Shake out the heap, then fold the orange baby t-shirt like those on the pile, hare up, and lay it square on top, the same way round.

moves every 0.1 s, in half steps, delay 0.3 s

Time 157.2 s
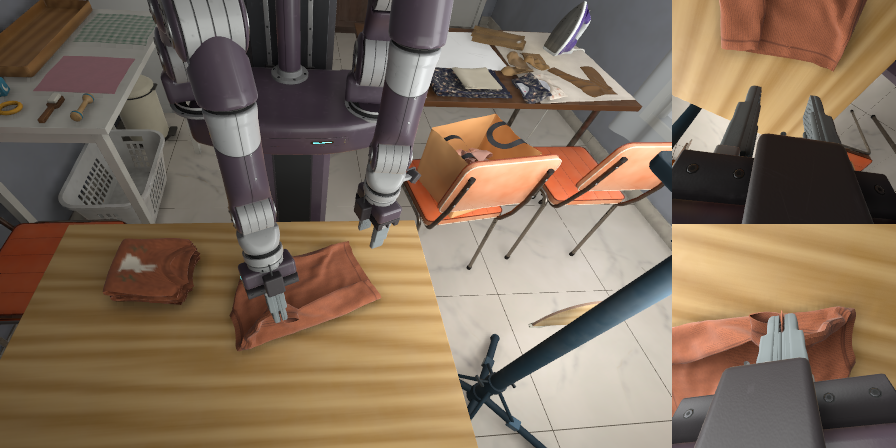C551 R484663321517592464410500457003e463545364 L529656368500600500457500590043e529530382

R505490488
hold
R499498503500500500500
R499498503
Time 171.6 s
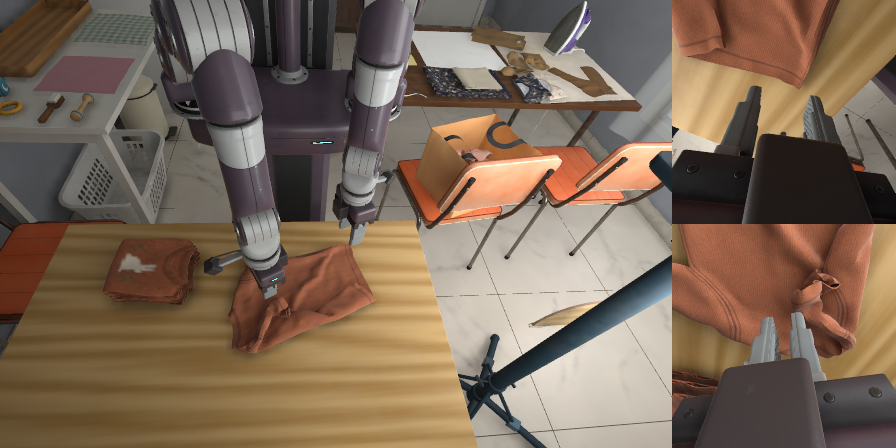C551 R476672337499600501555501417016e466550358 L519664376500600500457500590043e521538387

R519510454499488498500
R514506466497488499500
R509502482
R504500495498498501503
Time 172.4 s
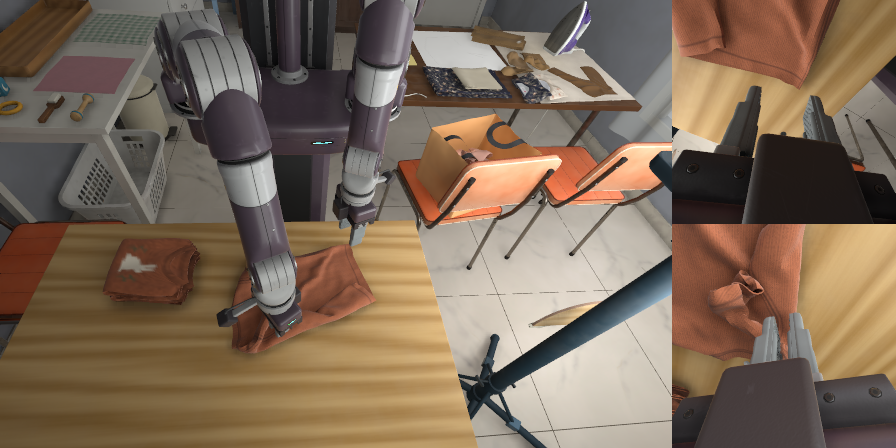C551 R483675321499600501565501424004e467559354 L519664376500600500457500590043e521538387

R499498503
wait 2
R499508503500496500500
R497518504500490500500
R497526504500488500500
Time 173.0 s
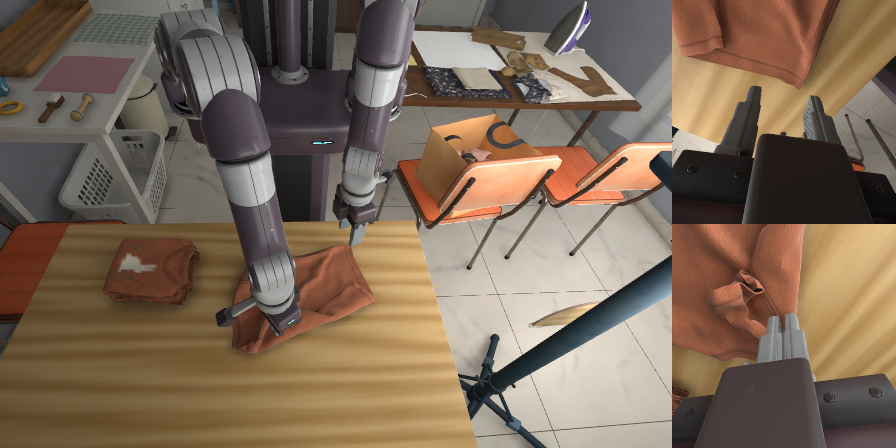C551 R483675322500600500565500424005e467559354 L519664376500600500457500590043e521538387

R497530504500488500500
R496530505500488500500
R496528505500488500500
R497522504498488501500
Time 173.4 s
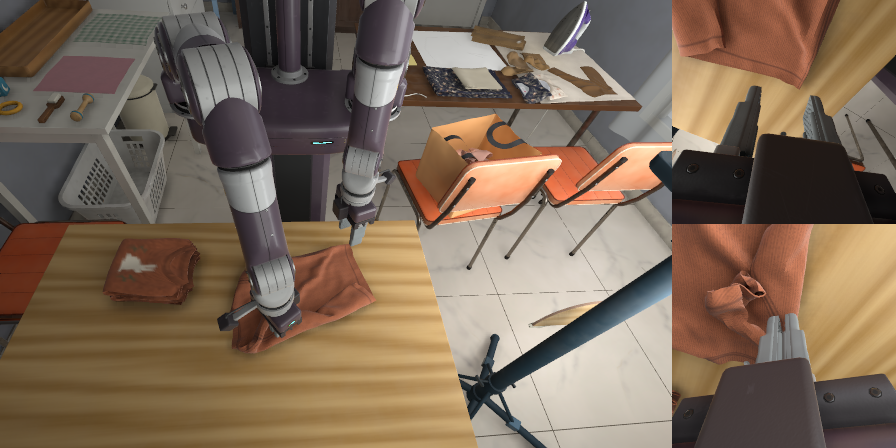C551 R482681322500600500571501429005e467563353 L519664376500600500457500590043e521538387

R497518504498490501500
R499508503499494498500
hold
R498502501500500500500
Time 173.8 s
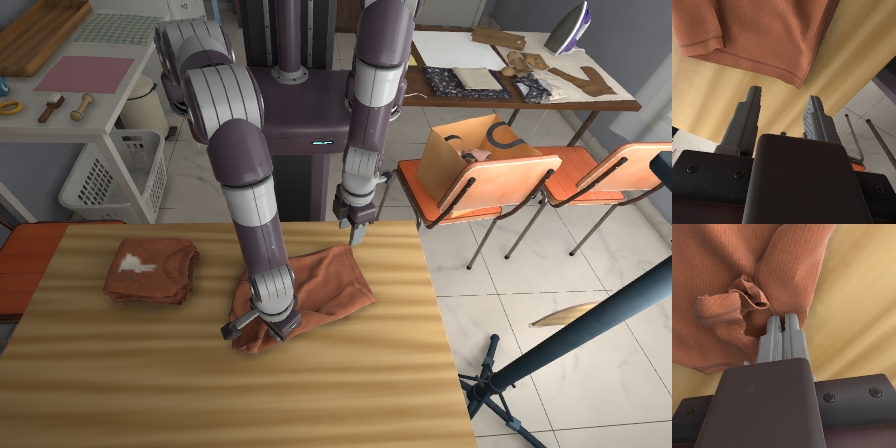C551 R482686322499600500576501435005e468568352 L519664376500600500457500590043e521538387

hold
hold
hold
hold
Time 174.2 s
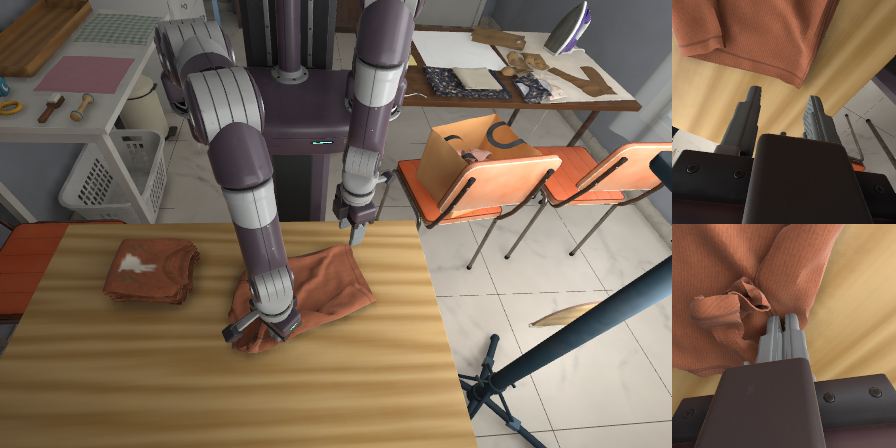C551 R482686322500600500577500436005e468568352 L519664376500600500457500590043e521538387

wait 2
R496502505500500500508
R493502508501500502516
R491502509
R491502509501500502509
R489502510
R489502510503500501508
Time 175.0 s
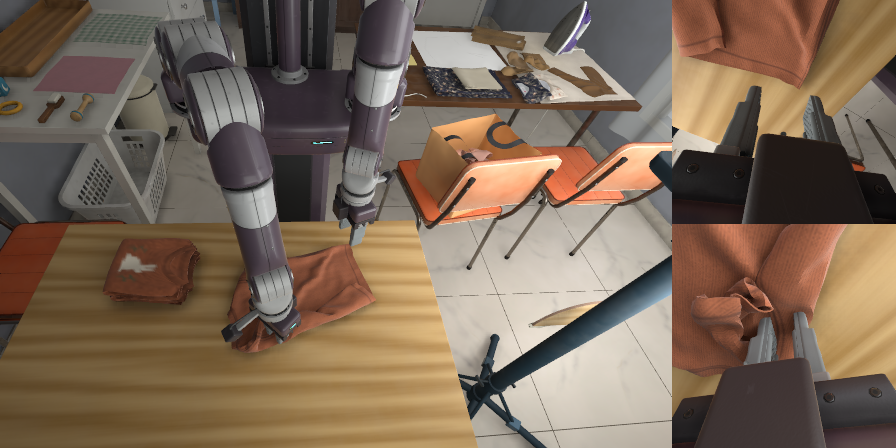C551 R481686323499600500577501437020e468568352 L519664376500600500457500590043e521538387

R489500510
R489500510502500504509
R491500509
R491500509501502502508
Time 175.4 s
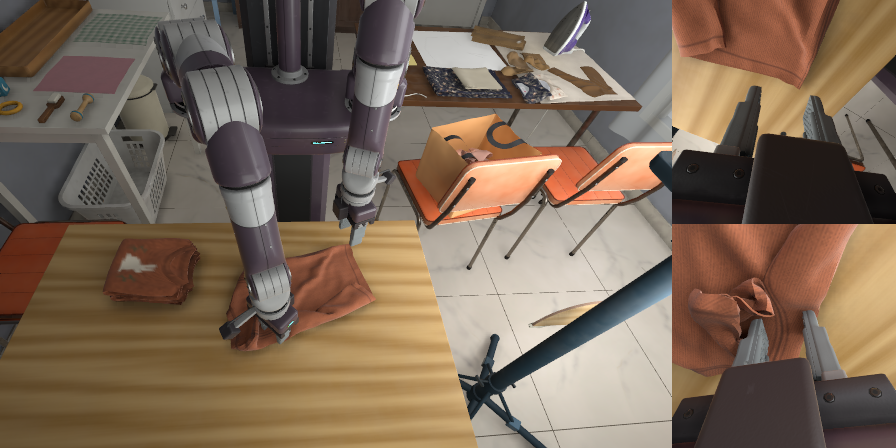C551 R479686324499600501577502437037e467567352 L519664376500600500457500590043e521538387

R489500510
R489500510500500500508
R491500509
R491500509500500500509
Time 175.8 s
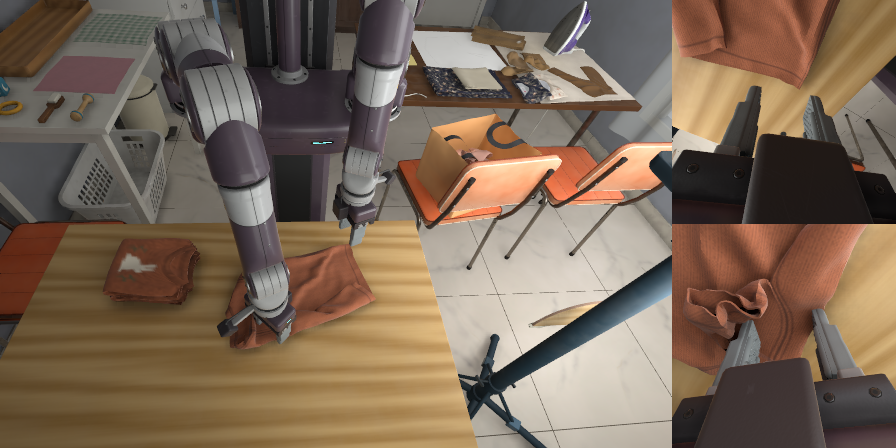C551 R478686325497600502577503436053e466566352 L519664376500600500457500590043e521538387

R491500509
R490500507
hold
hold
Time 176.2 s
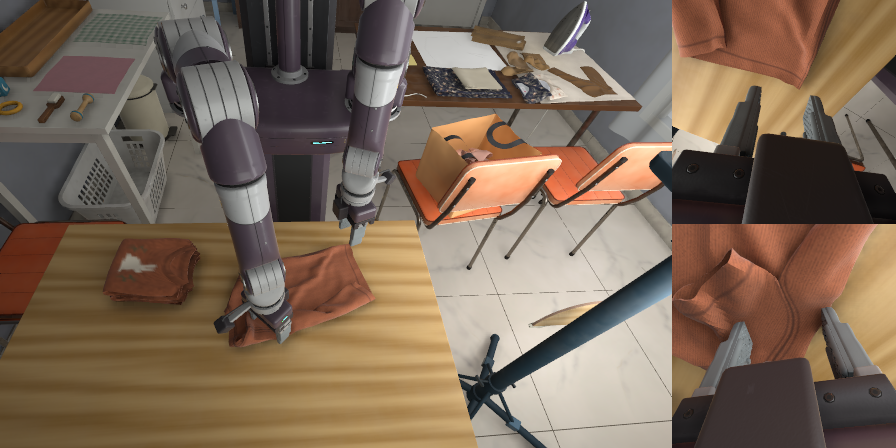C551 R476686327498600502577503436070e466566352 L519664376500600500457500590043e521538387

hold
R499488503
R499476503499500498500
R498468501
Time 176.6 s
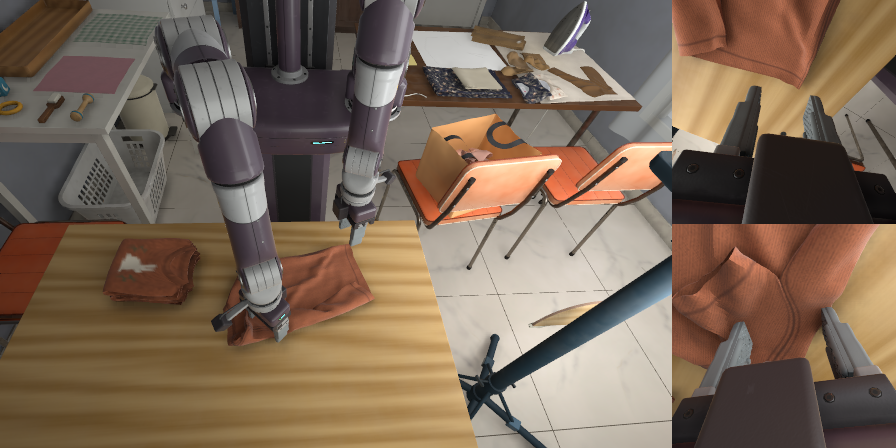C551 R475686327498600502577503436070e465565352 L519664376500600500457500590043e521538387

R500466500499500498500
R500466500499500498500
R499468503499502498495
R496468511499510498500
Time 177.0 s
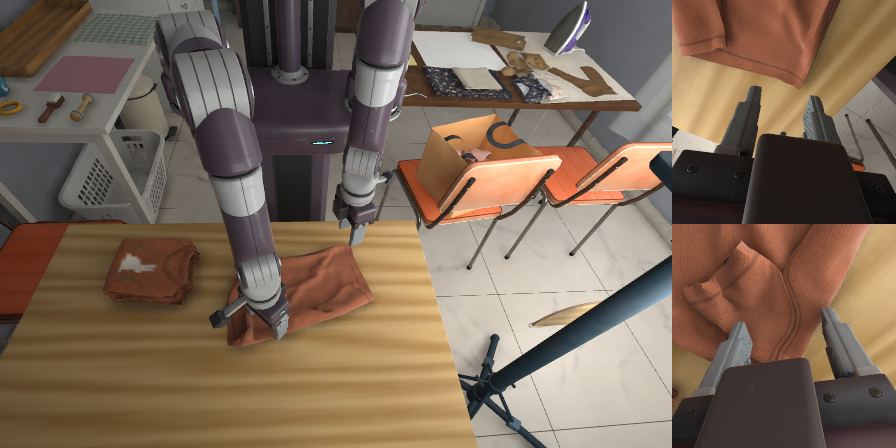C551 R475681328499600501577502436070e464560353 L519664376500600500457500590043e521538387

R494470523500520500491
R490472537500526500500
R486472552500526500496
R481470564500524500500
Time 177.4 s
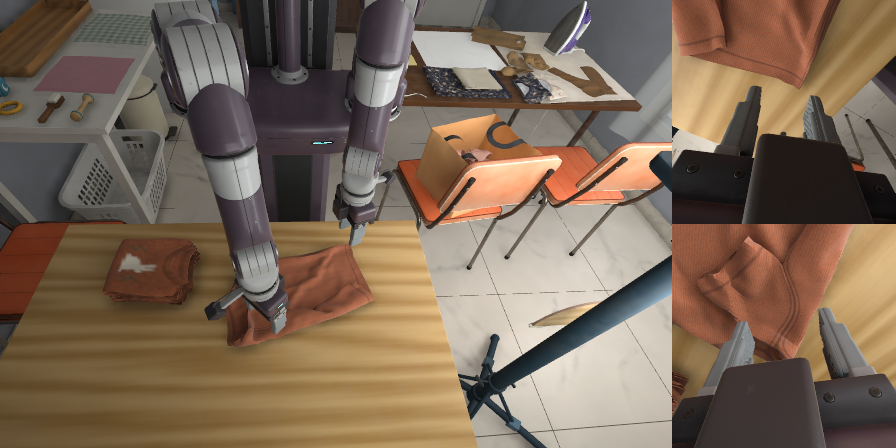C551 R475674330500600500572500431061e463553356 L519664376500600500457500590043e521538387

R478472572501524502495
R478474576501526502500
R477476579502526499496
R478478576502524499500
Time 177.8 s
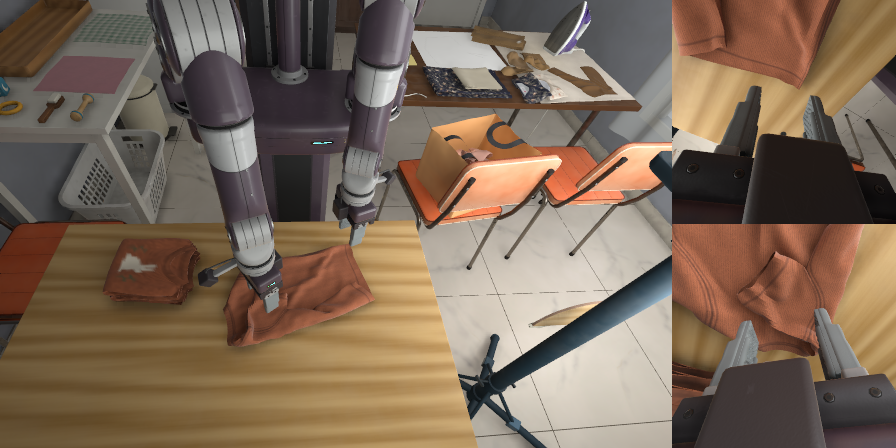C551 R471668342500600500558500419052e463545361 L519664376500600500457500590043e521538387

R479480569503524501496
R483482556501526502500
R488488542500524500500
R493494526
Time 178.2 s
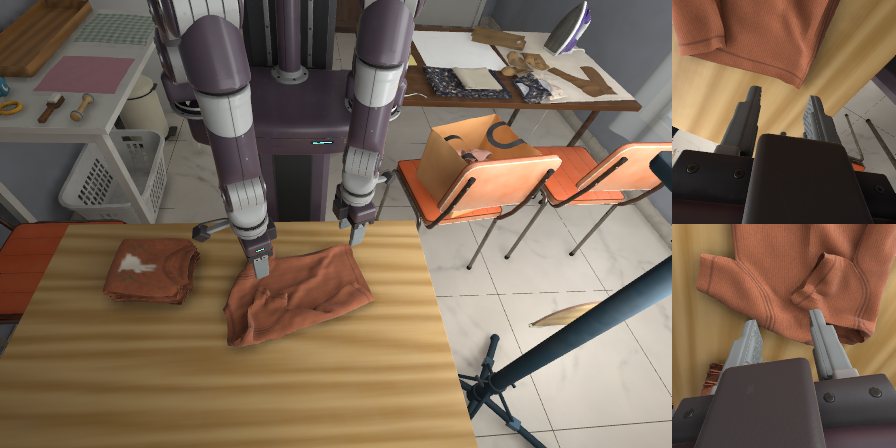C551 R467664358500600500542500409044e462538367 L519664376500600500457500590043e521538387

R496496511502504499500
Re489502514
Re491502513
hold
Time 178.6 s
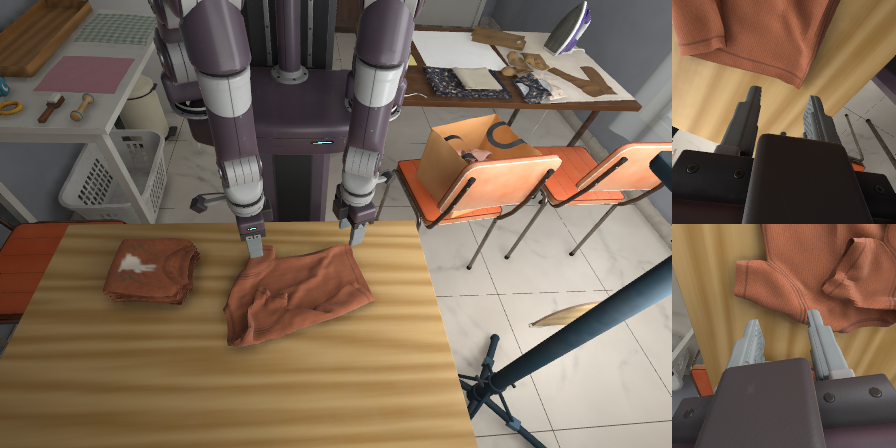C551 R465662364500600500532500405044e462536370 L519664376500600500457500590043e521538387

hold
hold
hold
hold
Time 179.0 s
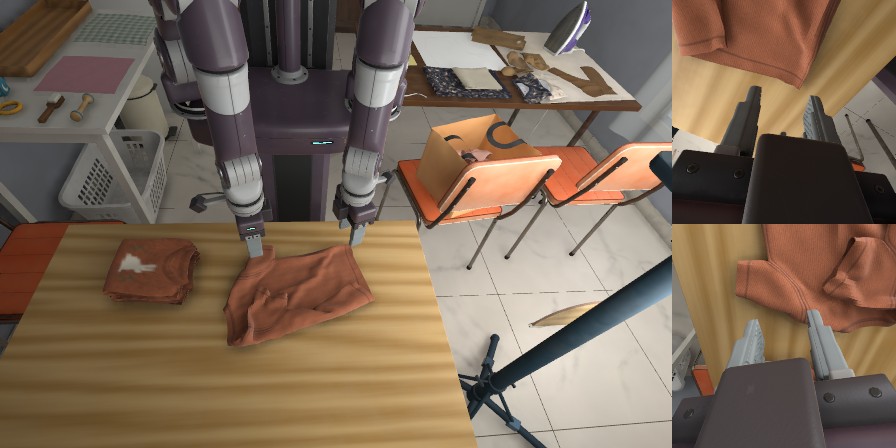C551 R465662364500600500531500405044e461536371 L519664376500600500457500590043e521538387

hold
R500498500
hold
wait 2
R498510514497502499500e512508487 L496510506498502501500e501500502
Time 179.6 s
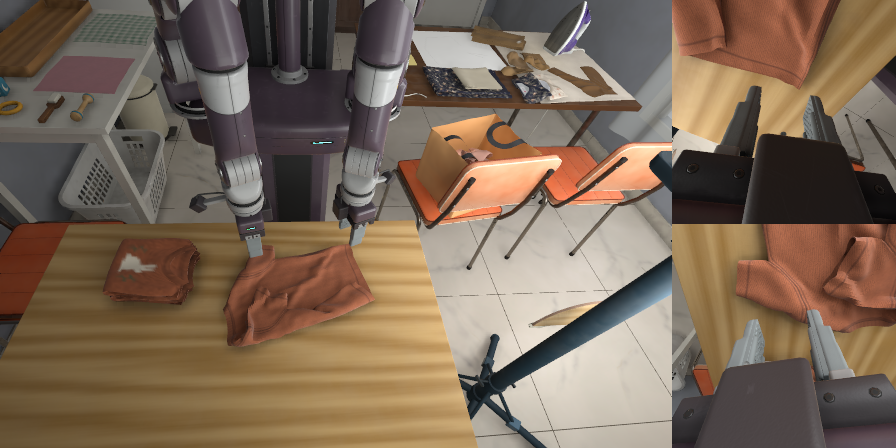C551 R465662363500600500531500405044e461536371 L519664376500600500457500590043e521538387

R499522525496504497500e521518485 L494520510496502502500e498522514
R499530534496504497500e526528485 L493528513494502501500e497532526
R499532538496504497500 L492532515494504501497
R500534540496504497500 L492534515494504501500
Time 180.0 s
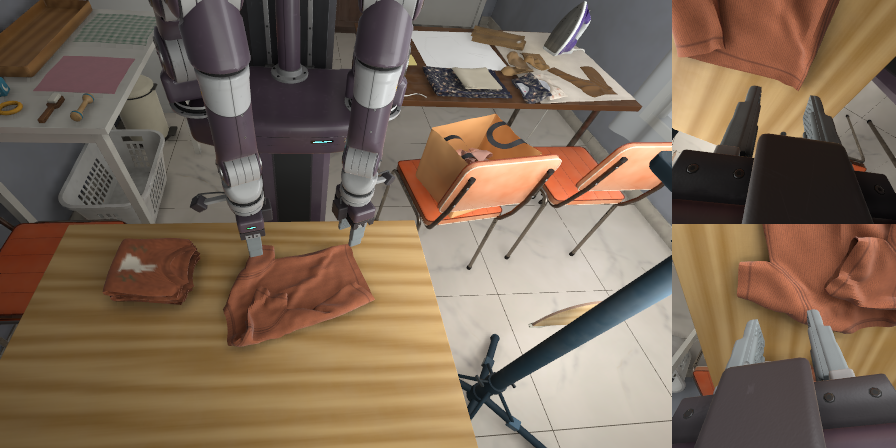C551 R465664366501600499530499405044e463538369 L518667376500600499458501591043e521540388

R500536540496504497500 L491536513
R499538538495504496500 L491536513496502502500
R498536532495504496500 L490534512495504503500
R499532525496504497500 L494530510494504501500
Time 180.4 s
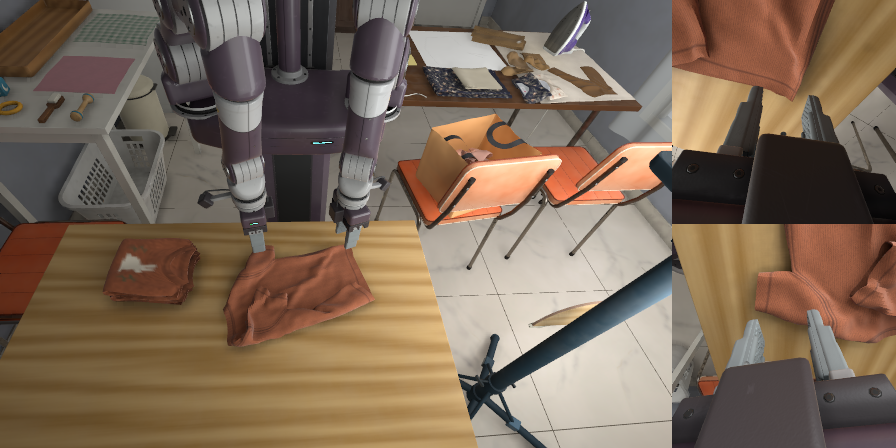C551 R466672374502600496527496404044e470546368 L517674379499600495460504592040e520548390

R498530519496504497500 L497528508496502500500
R499528512 L499524503
R500526504 L499522503498500501500
R498524501 L498520501
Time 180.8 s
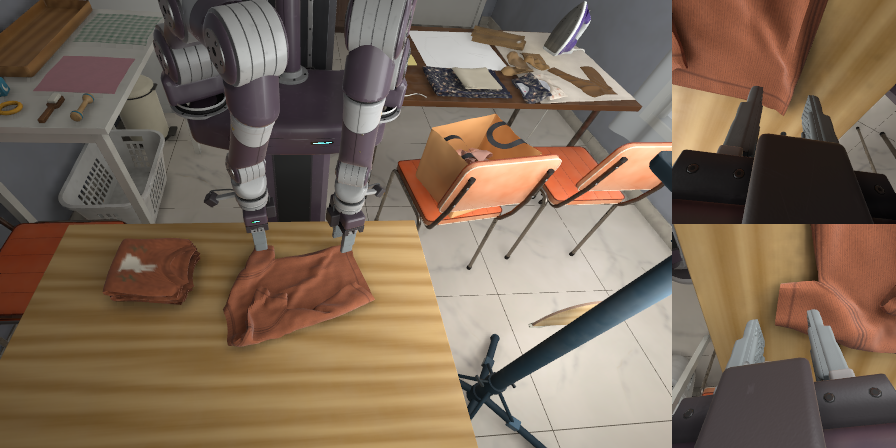C551 R466680379504600493524493403044e475556367 L516682381498600492462507592040e518555389

R498522501 L498520501
R499518503 L498516501
R501512502 L501510502
R498506501 L501506502
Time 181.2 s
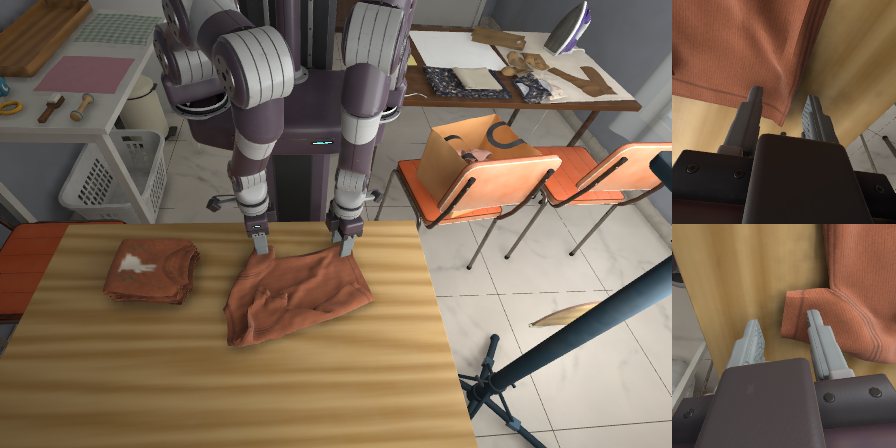C551 R466686379505600493523492403044e476563366 L515687381498600491462507592040e517560387

R500502500
hold
hold
R502500499499500498495 L502504499497500499494
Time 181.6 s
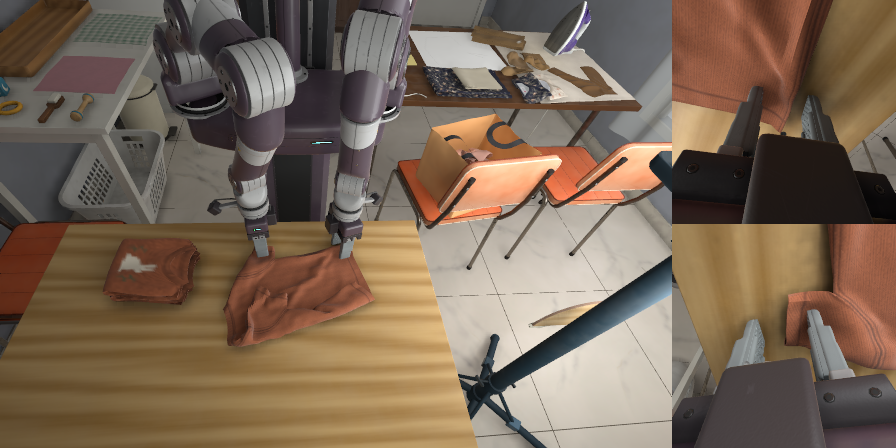C551 R465687380504600493523492403044e476565365 L515688381498600492462507592040e517561386

R503500496499500498488 L502504499496500500488e499506494
R504502494 L503504496e501506488
R501502493497500499494 L504504495497500499494e501504488
R501500493 L505504493497502499500e501504488
R502500495499500498492e497500499 L504504494496502500493e500504487
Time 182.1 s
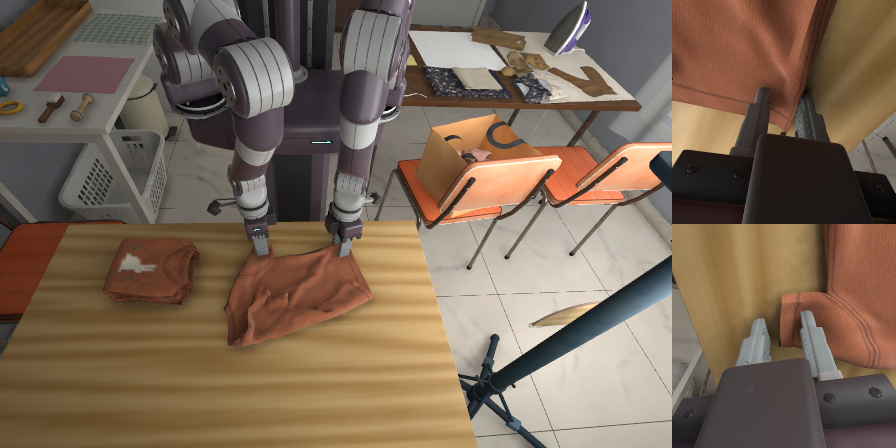C551 R466687379505600493523492403032e476565365 L515688381497600491462508592029e517561385

R504502494499500498500e496500500 L504504494e500506487
R502502495499500498493 L504502495496500500494
R502502495497500499500 L505502493
R503502496497500499496 L504502495497500499496
